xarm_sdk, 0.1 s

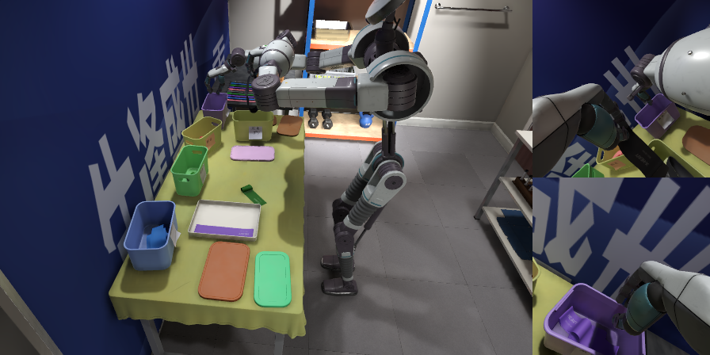R 849 -532 212, 14 0 -99, 99 0 14, 22, tips 22 37 153, 30 80 155, 6 80 154. L 595 -380 401, 28 0 -96, -93 25 -27, 0, tips 25 -51 152, 31 -69 154, 7 -59 153. Base. Camera 384 1386 1125, 6 -78 -63, -100 -9 2
right.set_servo_cartesian([848.8, -532.3, 211.6, 172.0, 0.2, 90.0])
right.set_gripper_position(160)
right.move_thumb(21.8, 36.8, 153.3)
right.move_index(30.0, 79.5, 154.5)
right.move_middle(5.6, 79.6, 154.3)
left.set_servo_cartesian([594.6, -379.8, 401.1, -164.4, 3.9, -103.9])
left.set_gripper_position(0)
left.move_thumb(24.8, -50.8, 152.4)
left.move_index(30.5, -68.8, 153.5)
left.move_middle(6.7, -59.1, 152.7)
base.move(0.0, 0.0, 0.0)

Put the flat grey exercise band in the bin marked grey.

right.set_servo_cartesian([848.8, -532.3, 211.4, 172.1, 0.2, 90.1])
right.set_gripper_position(159)
right.move_thumb(21.7, 36.9, 153.3)
right.move_index(30.1, 79.6, 154.0)
right.move_middle(5.8, 79.8, 154.0)
left.set_servo_cartesian([594.6, -379.9, 401.0, -164.4, 3.9, -103.9])
left.set_gripper_position(3)
left.move_thumb(29.3, -97.4, 125.0)
left.move_index(28.2, -37.7, 137.3)
left.move_middle(7.2, -46.7, 144.8)
base.move(0.0, -0.1, 0.0)
